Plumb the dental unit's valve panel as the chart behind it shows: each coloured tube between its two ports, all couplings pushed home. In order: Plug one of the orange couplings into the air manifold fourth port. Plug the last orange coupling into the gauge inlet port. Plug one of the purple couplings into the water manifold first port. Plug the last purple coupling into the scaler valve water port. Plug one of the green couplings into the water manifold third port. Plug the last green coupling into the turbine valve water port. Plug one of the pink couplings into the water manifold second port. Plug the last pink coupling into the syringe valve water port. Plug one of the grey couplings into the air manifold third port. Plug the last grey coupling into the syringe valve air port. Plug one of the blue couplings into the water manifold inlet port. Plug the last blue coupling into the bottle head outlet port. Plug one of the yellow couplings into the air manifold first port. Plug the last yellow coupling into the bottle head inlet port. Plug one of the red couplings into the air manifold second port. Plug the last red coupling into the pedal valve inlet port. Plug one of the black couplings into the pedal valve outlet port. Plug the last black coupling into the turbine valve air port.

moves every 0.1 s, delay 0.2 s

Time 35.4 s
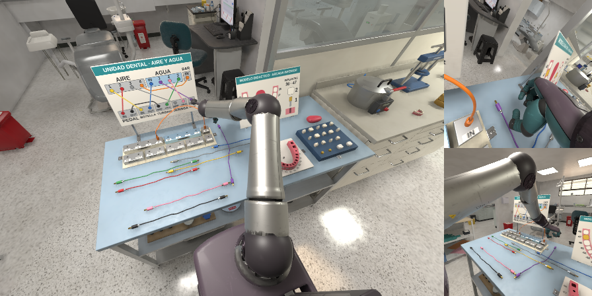C550 R500671447496597522563485576012t517527606i518566608m507544574r490540566l479539560e534581352

R507522504509518522500
R505524503507514517500
R504524502504509511500
R502521501
R501513500501501502500
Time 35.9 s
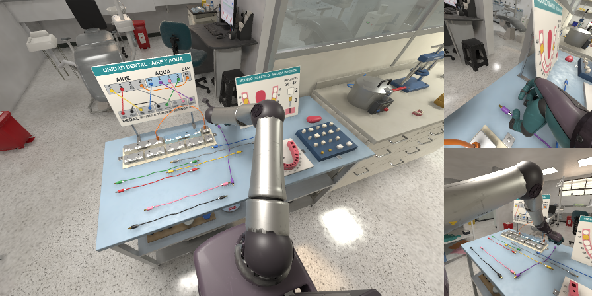C550 R502680450477590536582498557012t517527606i518566608m507544574r490540566l479539560e538587353

hold
R500501499
hold
hold
R498506503500505500500t500501500
R495513507500509500500t500503499i500497499m500500499l500500499
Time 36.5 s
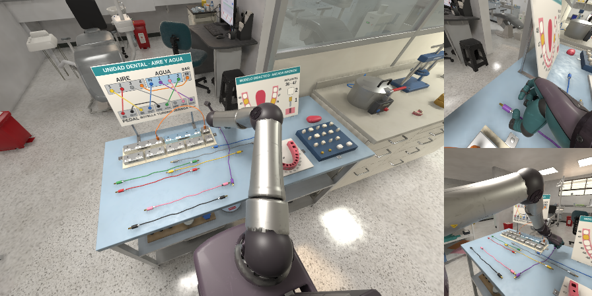C550 R502684450475589538583500556012t517527606i518566608m507544574r490540566l479539560e538590354

R492521510500514500500t500503500i500497500m500500501l501500500
R491524510501516500500t500503499i500496499m500500499l500500499
R493523508501514500500t500501501i500499501m500500501l500500501
R495520506t500502499i500497499m500500499l500500499
R498515503500504500500t500500501i500500501m500500501l500500501
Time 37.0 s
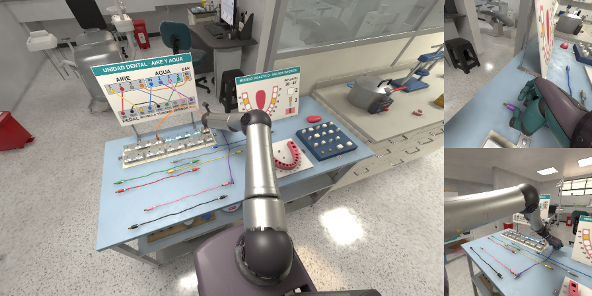C550 R500692454481589542591500541007t518531606i518563607m507543574r490540566l479539559e529601357

R499511502
R500507500
hold
hold
Rt500505500i501495500
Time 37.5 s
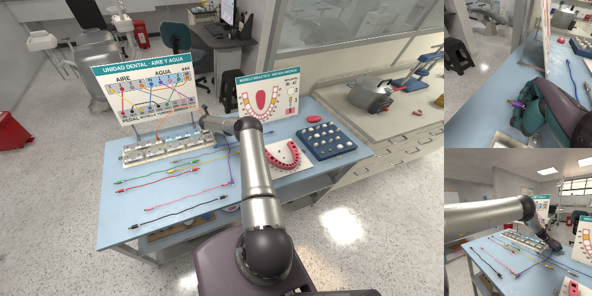C550 R499696456483589542593500537007t518531606i518563608m507543574r490540566l478539560e526606358

R500502499500500500500
Ri500495500
Rt500500499i500498499
Rt500504497i501495496m500500498r500500498l501500498
Rt501508495i502491494m500500497r500500497
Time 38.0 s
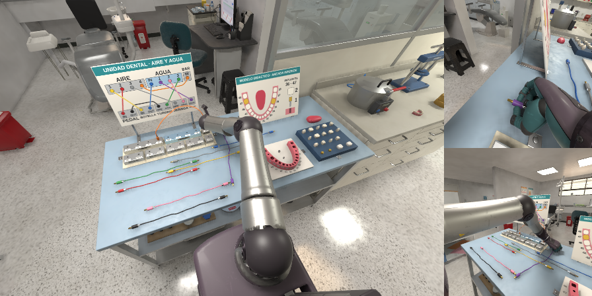C550 R499696456483589543593500537002t518534607i518559608m507543574r490540566l478539560e526606358

Rt501509495m500500497l501500497
Rt500509496i501491496m500500497r500500497l501500497
Rm500500497r500500497
Rm500500497l500500498
Rm500500497r500500497l500500498
